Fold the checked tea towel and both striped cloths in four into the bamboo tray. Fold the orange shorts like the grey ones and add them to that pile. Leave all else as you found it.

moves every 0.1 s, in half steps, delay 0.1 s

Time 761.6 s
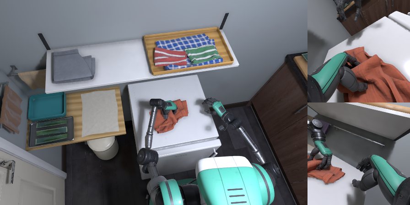C562 R597810409446572543468435569037t515521624i521572625m504573625r488573622l472574609e680813307 L542834406505600493408502460046t515498624i521442625m504432625r487442622l472440609e503798322

Li500505500m500504501r500505500l500505500
L497510499i500505500m500505500r500505500l500505500
Li500505499m500505500r500505500l500506500
Li500506499m500505500r500506500l500505500
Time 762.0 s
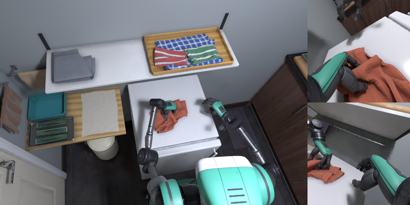C562 R597810409446572543468435569037t515521624i521572625m504573625r488573622l472574609e680813307 L542833406505600493408502460040t515498624i521448626m504437625r487447622l472447609e503798322

Lm500504500r500505500
Lm500504500
Lm500504500
L497508499m500504501
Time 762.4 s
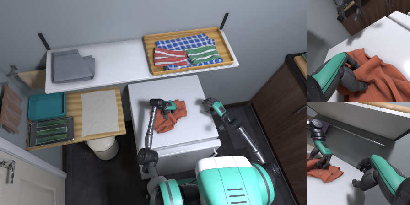C562 R597810409446572543468435569037t515521624i521572625m504573625r488573622l472574609e680813307 L542834406505600493408502460035t515498624i521453625m504442625r487453622l472451609e503798322

Lm500504501
Lm500505500
L497510499m500505500
Lm500505500
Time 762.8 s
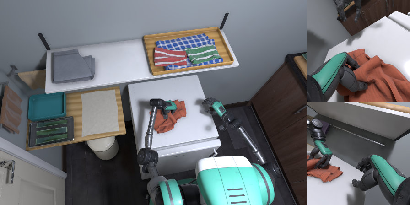C562 R597810409446572543468435569037t515521624i521572625m504573625r488573622l472574609e680813307 L542833406505600493408502460032t515498624i521453625m504447625r487453622l472451609e503798322

Lm500505500
Lt500485500i500501500m500499500
Lt500480500i499503499m500500499
Lt500476498i499505498m500502499
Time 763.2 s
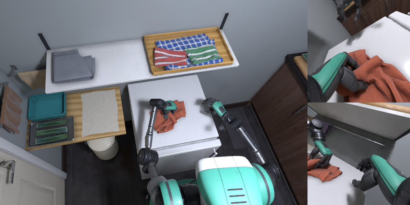C562 R597810409446572543467435569037t515521624i521572625m504573625r488573622l472574609e680813307 L542833406505600493408502460026t515493624i521454624m504451625r487453622l472451609e503798322

Lt501479498m500504499
Lm500505500
Lt501488499
hold
